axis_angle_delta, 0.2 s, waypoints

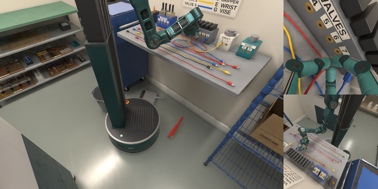R 486 229 937, 57 51 -64, 82 -43 38, 4, tips 0 -9 149, 8 5 152, -11 6 150. Base. Camera 162 -794 1391, -5 69 -72, 100 4 -3

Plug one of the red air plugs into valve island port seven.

position: 0.5 0.2 0.0; rotation: -0.09 0.18 0.98 2.6; gripper: 1.3; thumb: 0.0 2.1 -1.5; index: 0.0 0.0 0.0; middle: 3.0 -1.7 -2.6
base: 0.0 0.0 0.0
